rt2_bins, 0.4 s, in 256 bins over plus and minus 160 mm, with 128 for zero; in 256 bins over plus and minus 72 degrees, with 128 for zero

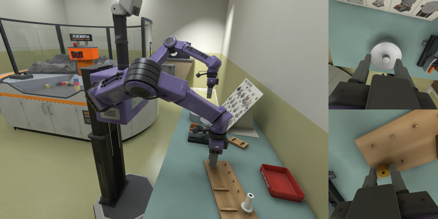R 547 -202 36, 0 0 -100, 1 -100 0, 34. L 520 281 181, 0 0 -100, -1 -100 0, 56. Base. Camera 466 -782 507, -22 89 -40, 97 24 2

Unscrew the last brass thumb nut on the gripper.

0 126 144 163 128 128 117 163 128 128 128 128 128 128 102 128 128 128
